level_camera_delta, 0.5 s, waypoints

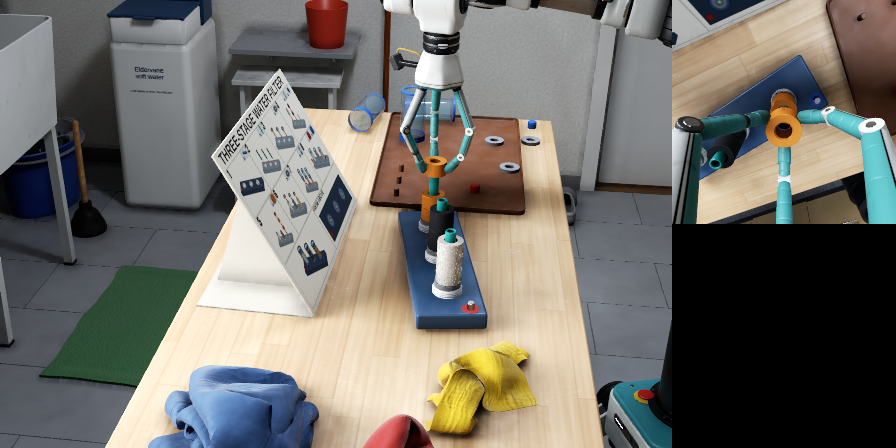R 174 667 1532, 0 100 0, 88 0 48, 35, tips 0 -24 199, 20 12 199, -21 12 199. Base. Camera 1642, 0 46 89, 100 0 0

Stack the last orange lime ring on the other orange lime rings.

R500530501500500500486t500506499i491495497m508495497 B500500500
